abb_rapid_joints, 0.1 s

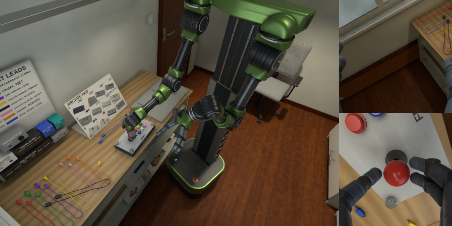R joints -7 18 62 -39 -90 -75, 557 -230 94, -1 0 -100, 8 100 0, 36, tips 0 -27 145, 12 26 147, -12 27 146. L joints 0 8 133 34 -98 69, 597 165 492, 85 5 -53, -16 -93 -34, 126, tips 0 75 145, 12 -75 147, -12 -74 146. Torso joints 795. Base. Camera 955 525 1184, -49 -49 -72, -75 65 7
T_ROB_R: MoveAbsJ [-7.3,18.4,62.0,-39.1,-90.4,-74.9], vmax, fine, tool0;
T_ROB_R: g_MoveTo 36.5;
T_ROB_R: Set_thumb [0.0,-27.2,145.5];
T_ROB_R: Set_index [11.5,26.2,146.6];
T_ROB_R: Set_middle [-11.5,26.5,146.3];
T_ROB_L: MoveAbsJ [-0.1,8.2,133.0,34.3,-97.9,68.9], vmax, fine, tool0;
T_ROB_L: g_MoveTo 126.1;
T_ROB_L: Set_thumb [0.0,75.1,145.3];
T_ROB_L: Set_index [11.5,-74.5,146.6];
T_ROB_L: Set_middle [-11.5,-74.3,146.1];
Set_torso [794.8];
Set_base [0.0,0.0,0.0];

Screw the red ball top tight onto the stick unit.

T_ROB_R: MoveAbsJ [-7.4,18.2,62.2,-39.2,-90.5,-74.2], vmax, fine, tool0;
T_ROB_R: g_MoveTo 31.6;
T_ROB_R: Set_thumb [0.0,-23.2,145.5];
T_ROB_R: Set_index [11.5,22.2,146.6];
T_ROB_R: Set_middle [-11.5,22.5,146.3];
T_ROB_L: MoveAbsJ [-0.1,8.1,133.1,34.3,-97.9,68.9], vmax, fine, tool0;
T_ROB_L: Set_thumb [0.0,74.5,145.2];
T_ROB_L: Set_index [11.5,-74.4,146.7];
T_ROB_L: Set_middle [-11.5,-74.3,146.2];
